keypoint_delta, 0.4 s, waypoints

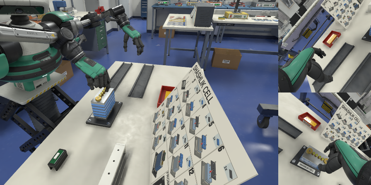R -162 352 577, -1 100 4, 98 2 -22, 30, tips 15 16 125, 15 78 126, 7 43 74, -10 40 66, -21 39 60. L -38 314 912, -1 100 0, -84 0 55, 77, tips 15 -1 124, 24 -93 125, 7 -93 126, -10 -40 66, -22 -39 59. Base. Camera 496, 0 54 84, 100 0 0

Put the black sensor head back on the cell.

R440501365508501494499499496t500499500i500500500m500500500r500500500l500500500 L499500499497499503505499498t500501500i500500500m500500500r500500499l500500500 B500500500
